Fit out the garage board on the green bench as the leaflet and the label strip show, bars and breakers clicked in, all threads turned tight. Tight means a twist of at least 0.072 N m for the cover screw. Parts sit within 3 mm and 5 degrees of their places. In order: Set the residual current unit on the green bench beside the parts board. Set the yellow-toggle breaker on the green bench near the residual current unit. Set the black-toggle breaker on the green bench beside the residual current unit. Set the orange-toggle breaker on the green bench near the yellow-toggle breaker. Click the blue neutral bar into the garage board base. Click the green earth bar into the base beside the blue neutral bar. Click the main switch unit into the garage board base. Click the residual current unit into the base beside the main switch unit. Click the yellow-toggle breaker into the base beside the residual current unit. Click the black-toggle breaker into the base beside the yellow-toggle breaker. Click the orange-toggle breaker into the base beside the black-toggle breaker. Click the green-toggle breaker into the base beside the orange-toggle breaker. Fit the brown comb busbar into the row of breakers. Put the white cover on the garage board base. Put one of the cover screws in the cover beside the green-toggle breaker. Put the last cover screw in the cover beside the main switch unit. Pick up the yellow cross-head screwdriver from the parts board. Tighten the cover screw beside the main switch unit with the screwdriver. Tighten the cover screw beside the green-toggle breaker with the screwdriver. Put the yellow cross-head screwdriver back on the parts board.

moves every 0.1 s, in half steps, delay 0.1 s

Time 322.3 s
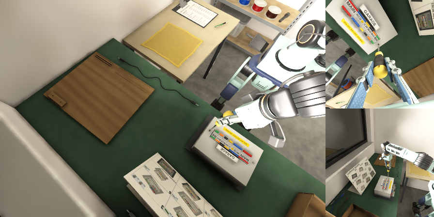C565 R564622297494597525405502469031e651559309

R493506500503616499500
R494506501500596500500
R498504503500570500500
R500498500503534499500
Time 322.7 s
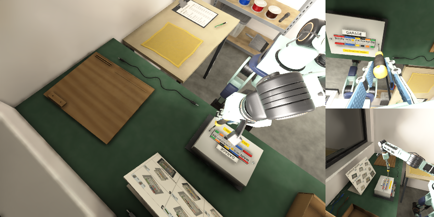C565 R563622297511597523406502534031e638565310

R501492498501500498500e495490508
R506488499501470498500
R506486502500448500500
R507490500500422500500
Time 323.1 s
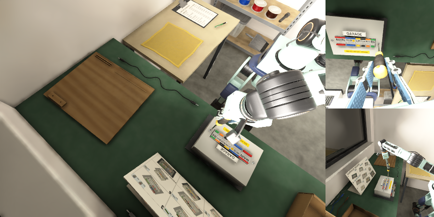C565 R563620297510596525404503528031e637563311

R509490501500402500500
R508492503499392502500
R507494504500390500500e579446517
R506498506500390500500e569442530
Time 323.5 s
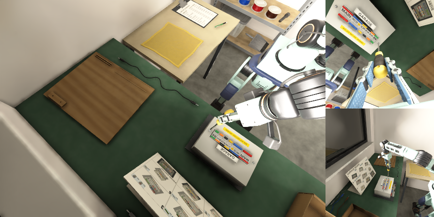C565 R565618297488597523415502448031e655551313

R505500508500392500500e555434547
R505500508498392499500e537428561
R503498507498392499500
R502498508500392500500
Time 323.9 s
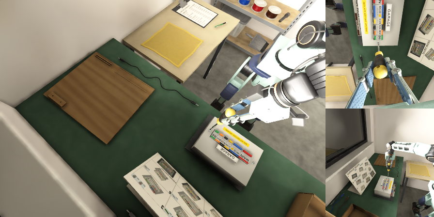C565 R566618299475597506479501402031e664536325

R499500509500392500500
R497500508500392500500
R496498507500392500500
R494498506498392499500e453478555
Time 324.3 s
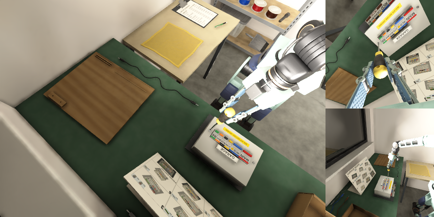C565 R565618301478597487557502418031e657524344

R492498505498390499500e449492536
R492498502500392500500e445504519
R493498500500390500500
R493500500498392499500
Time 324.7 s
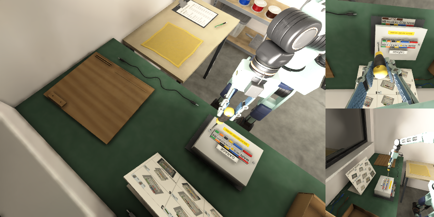C565 R564618301492597476597501475031e649524349

R491500499497392501500
R492500497497390501500
R493500496499392502500e437540479
R494500494499392502500e442544475
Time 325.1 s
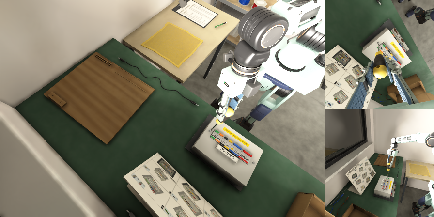C565 R562618301515596479579501562031e631532347

R495500492498394499500e446544477
R496500495498414499500e457536482
R495502497497434501500
R498500499499464502500
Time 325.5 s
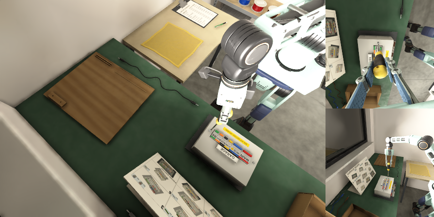C565 R561618300526596492525501597031e622540343

R500498500500488500500
hold
hold
R499506502499500502500
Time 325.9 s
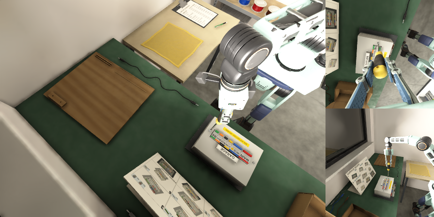C565 R561618300526596493520501598031e621540342

R499512502
R502512501
R501508498
R501506498
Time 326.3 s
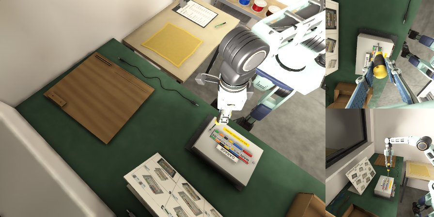C565 R561621300525596493519502598031e622540342

R503506499502502501500
R503508499502512501500
R502508501500524500500
R501508503498542499500
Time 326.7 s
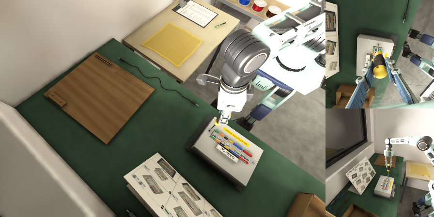C565 R561622300524597491528502596031e623539343

R502508504500560500500
R505510503500584500500
R505510503500602500500e555464511
R505510503501612498500
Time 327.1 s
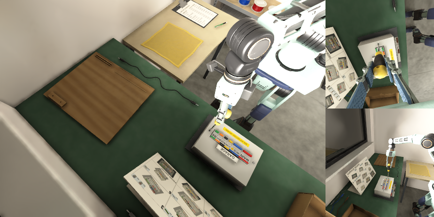C565 R562622301515597478577503564031e631532346

R504510500501616498500
R507510500503616499500
R507510500501616498500
R506510499501614498500e564486489
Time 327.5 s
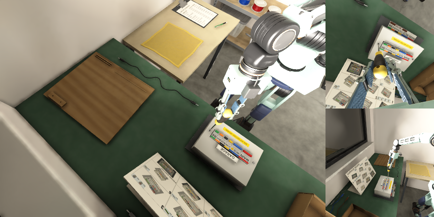C565 R564621302496596474600502494031e642526348

R507510497501614498500e562498471
R506512494503616499500e560510455
R506512494501616498500e554524437
R503512495501616498500
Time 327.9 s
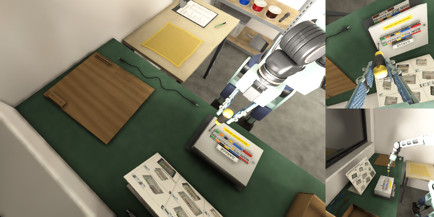C565 R565621301478596485561502421031e656525344

R503510492501616498500
R501510491503616499500
R498510492502616501500e509582404
R495510492502618501500e489588413
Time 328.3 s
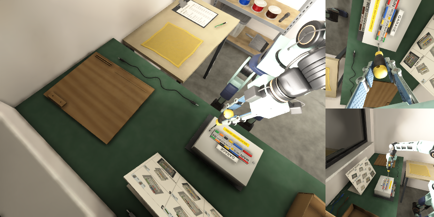C565 R566621299475597506480501402031e663535327

R495508492502614501500e469584430
R495508497502594501500e462566452
R497508498499570502500e466546471
R498508499499540502500e481526485
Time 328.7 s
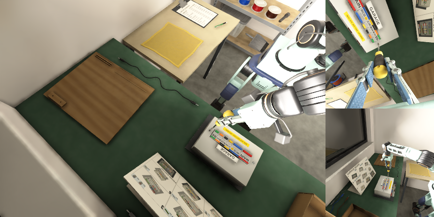C565 R565622298487597522419502442031e658551312

R500508500502514501500e494512494
R500508500
hold
R499508502500504500500
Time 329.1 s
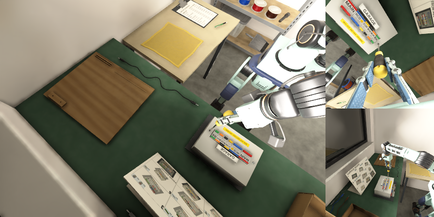C565 R565622298489597523413501451031e655554311

R497508501500516500500
R497508498500532500500
R495508497500548500500
R494508498502558501500
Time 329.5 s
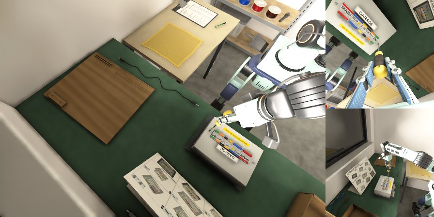C565 R564622297494597525404502471031e651557310

R496508500500554500500
R497508501500544500500
R498508499502526501500
hold
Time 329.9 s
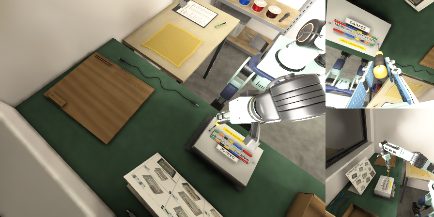C565 R564622297502597525400502501031e644561310

R500508500
hold
R499508502500504500500
R497508501500518500500
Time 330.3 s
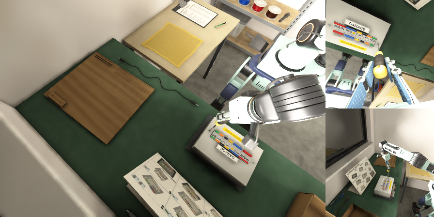C565 R564622297502597525400502501031e644561310

R497508501500534500500
R496508500500550500500
R496508500502560501500e464524501
R496508500502556501500e469522499
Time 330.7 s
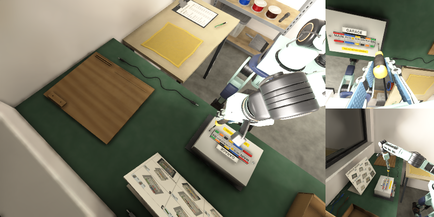C565 R563622297510597524405502533031e638564311

R497506501500546500500
R497506501500526500500
R499506502500512500500
R500506500
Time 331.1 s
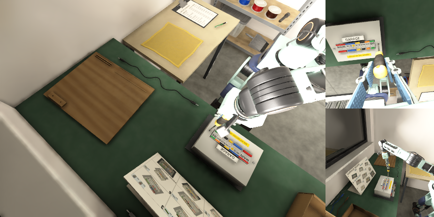C565 R562622298515597521413502550031e635565311

hold
R500504500500502500500
R500492500500494500500
R503476499500486500500
R504448500502476501500e507468514
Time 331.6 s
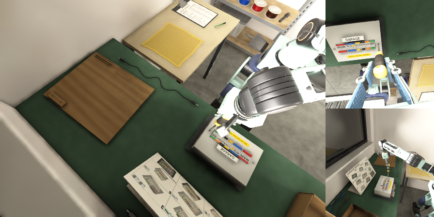C565 R562621298514597522412502548031e635564312

R498430506501468503500e506460520
R470440528505464510500e508468517
R440460557510460518500e512480508
R418480576517458522500e516488501
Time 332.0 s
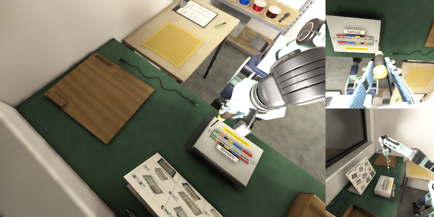C565 R559608302503596527403496525031e637557315

R408492584520456525500e519492496
R410502582522450521500e521496492
R414510578526442514500
R425518569531440508500
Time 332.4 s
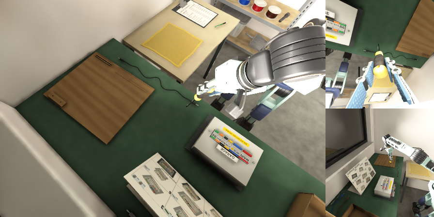C565 R542607317480591535402481494031e640556314

R433524560534438503500
R442526553534440498500
R446528551537440495500
R449528546539442491500
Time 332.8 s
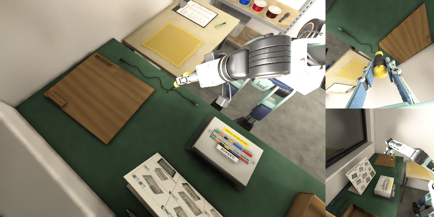C565 R526612332459580543419489443031e641555314

R453528541540444490500
R456528539541446488500
R462528537543448485500
R465530532545450481500
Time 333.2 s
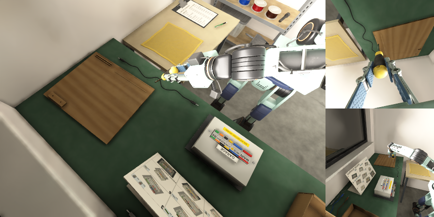C565 R516617340448572546445512418031e640556314

R467530529545452481500
R468530527543454480500
R470528528546454480500
R470528528547454478500
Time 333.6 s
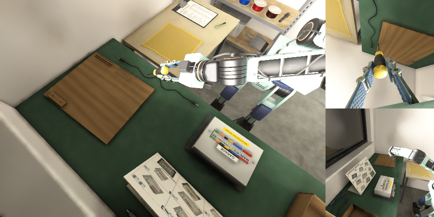C565 R508624347439563548485551415031e635558315

R472528525547456478500
R473528528550458477500
R472528525551460476500
R476526523551462476500
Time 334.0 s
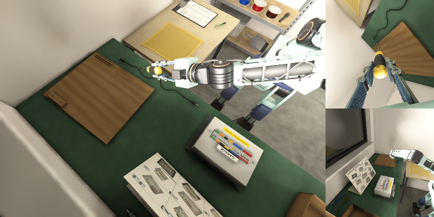C565 R502630353433555550521578441031e630562315

R477524521551462476500
R477524521551464476500
R477526521552466474500
R478526519552466474500
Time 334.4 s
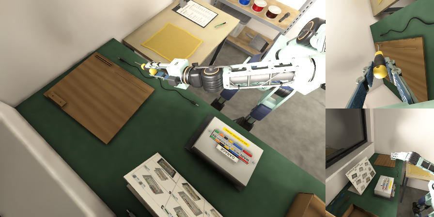C565 R497636358429549551548586484031e626568314

R480524520553466472500
R481524519555468473500
R481524519555470473500
R480526516555470473500
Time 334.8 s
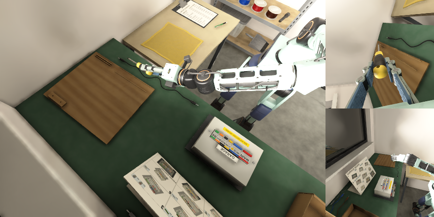C565 R492642362425542551562572531031e622575313

R482524517555472473500
R481524519556472472500
R481526519556474472500
R481528519554476475500
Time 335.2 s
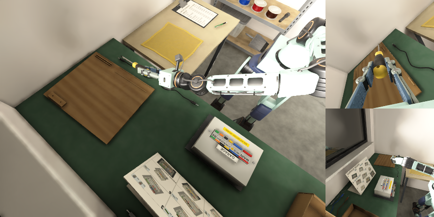C565 R488647366423537552563536568031e618584313

R483534515550478477500e491566492
R488550511535486482500
R494568506520492491500
R496576502509496496500
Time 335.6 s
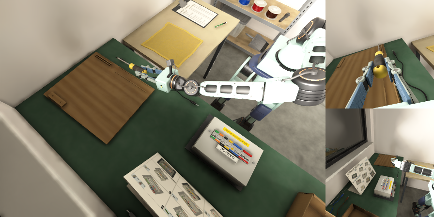C565 R485657369421532552556503583031e616597313

R498576499
R500572500
R501566498
R501550498
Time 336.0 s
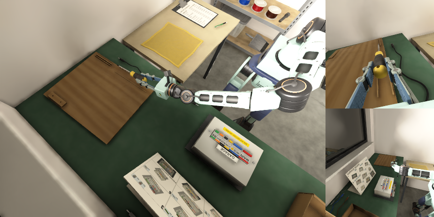C565 R484671369421532552555500583031e614607313

R502530501
R500514500
hold
R500500500
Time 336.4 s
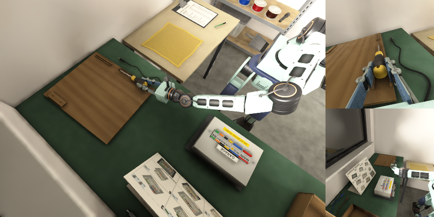C565 R484679369421532552555500583031e614613314

hold
R500498500502500501520
R500498500
hold
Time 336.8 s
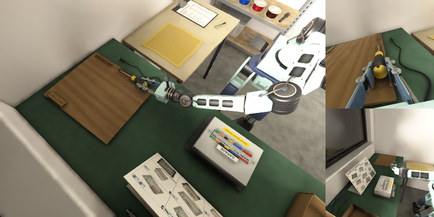C565 R484679369421531552555500583038e614614314

hold
R499496502500500500508
R500478500
R500458500500500500533
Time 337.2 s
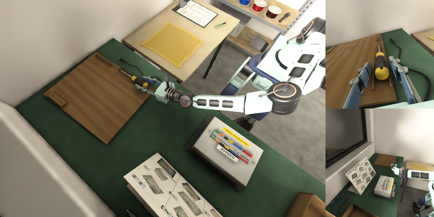C565 R484679369421531552555500583057e614614314

R503444499
R505436496
R513424491
R518412487
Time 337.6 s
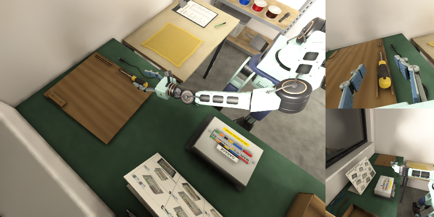C565 R485666369421531552555500584090e617602311

R521406485
R520412487
R516430489
R512450493
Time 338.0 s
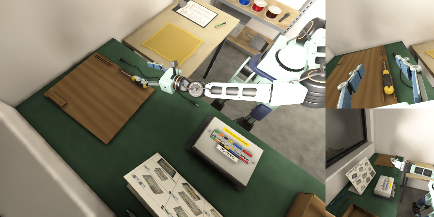C565 R490646366420531552555500584090e622585310

R505478496
R501492498
R500500500500500500500
hold
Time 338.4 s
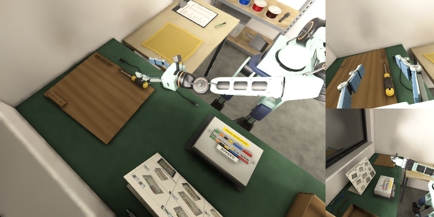C565 R491642365421531552555500584090e623582310

hold
hold
hold
hold
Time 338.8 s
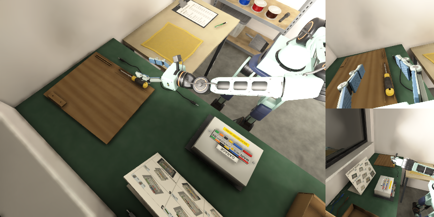C565 R491642365421531552555500584090e623582310

hold
hold
hold
hold
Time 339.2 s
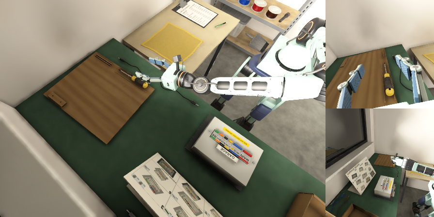C565 R491642365421531552555500584090e623582310

done
